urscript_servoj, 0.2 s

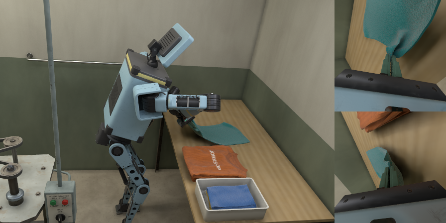R joints 119 18 -128 141 32 -91 45, 379 -99 928, 70 1 -71, -71 0 -70, 3. L joints 40 19 -49 138 -2 -108 152, 400 100 927, 65 -4 -76, -75 -19 -63, 4. Torso joints 461. Base. Camera -276 -1764 1981, 23 85 -47, 97 -21 11
servoj([2.0709, 0.3146, -2.2326, 2.4620, 0.5504, -1.5885, 0.7786]) # right
rq_move(249) # right
servoj([0.6921, 0.3350, -0.8616, 2.4032, -0.0407, -1.8935, 2.6564]) # left
rq_move(245) # left
set_torso([0.461])
set_base([0.000, 0.000, 0.0000])

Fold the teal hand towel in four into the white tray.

servoj([2.0095, 0.2840, -2.2624, 2.4687, 0.5167, -1.6226, 0.8214]) # right
rq_move(251) # right
servoj([0.5874, 0.3094, -0.8433, 2.4112, -0.1085, -1.8782, 2.6136]) # left
rq_move(255) # left
set_torso([0.462])
set_base([0.000, 0.000, -0.0001])
